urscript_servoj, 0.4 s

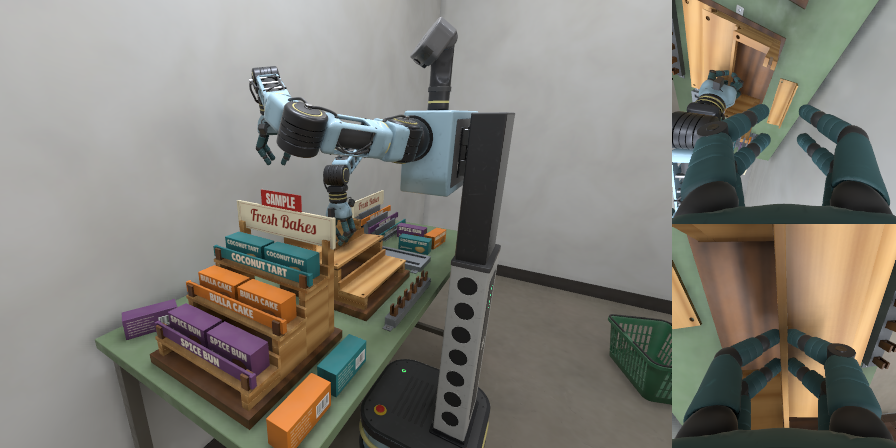R joints 89 -16 -110 83 96 -70 -81, 298 152 129, -7 -1 -100, -100 3 7, 1, tips 18 -9 130, 19 9 129, -19 9 130, -19 -8 129. L joints 103 70 -78 106 109 -99 -117, 443 282 407, 9 -23 -97, 93 37 0, 30, tips 19 23 131, 19 -23 131, -19 -23 131, -19 23 131. Torso joints 766. Base. Camera -256 1057 532, 51 -80 -31, -84 -53 0
servoj([1.5459, -0.2772, -1.9284, 1.4399, 1.6687, -1.2136, -1.4178]) # right
rq_move(252) # right
set_thumb([0.018, -0.009, 0.130]) # right
set_index([0.019, 0.009, 0.129]) # right
set_middle([-0.019, 0.009, 0.130]) # right
set_ring([-0.019, -0.008, 0.129]) # right
servoj([1.8054, 1.2195, -1.3685, 1.8506, 1.8987, -1.7357, -2.0462]) # left
rq_move(186) # left
set_thumb([0.019, 0.023, 0.131]) # left
set_index([0.019, -0.023, 0.131]) # left
set_middle([-0.019, -0.023, 0.131]) # left
set_ring([-0.019, 0.023, 0.131]) # left
set_torso([0.766])
set_base([0.000, 0.000, 0.0000])

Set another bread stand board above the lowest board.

servoj([1.5614, -0.2699, -1.9067, 1.4526, 1.6787, -1.2306, -1.4167]) # right
rq_move(254) # right
set_thumb([0.018, 0.007, 0.122]) # right
set_index([0.019, -0.026, 0.102]) # right
set_middle([-0.019, -0.028, 0.099]) # right
set_ring([-0.019, 0.021, 0.111]) # right
servoj([1.8058, 1.2197, -1.3680, 1.8514, 1.8992, -1.7361, -2.0454]) # left
set_index([0.019, -0.024, 0.131]) # left
set_base([0.000, 0.000, 0.0002])
